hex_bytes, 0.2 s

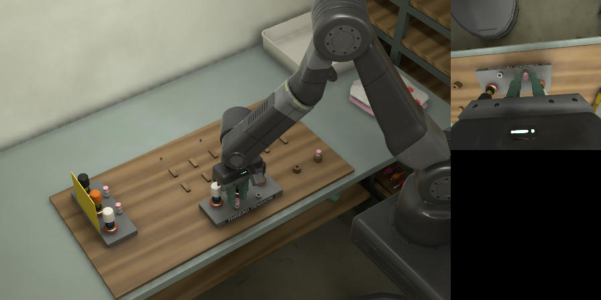R 25 1235 1089, 0 100 0, -83 0 -56, 21. Base. Camera 2091, 0 70 71, 100 0 0

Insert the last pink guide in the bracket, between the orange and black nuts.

7E36ED687800800800C51800800800
